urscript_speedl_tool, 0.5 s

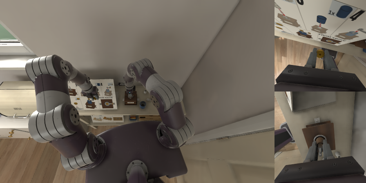R -60 789 453, 0 100 1, 0 -1 100, 21. L -324 697 367, 0 100 -1, 100 0 9, 25. Camera 1701, 0 85 52, 100 0 0

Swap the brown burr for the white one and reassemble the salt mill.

speedl(in_tool([-0.006, 0.002, -0.144, 0.00, 0.00, 0.00]), a=5) # right
rq_move(254) # right
speedl(in_tool([0.000, 0.000, 0.000, 0.00, 0.00, 0.00]), a=5) # left
rq_move(254) # left
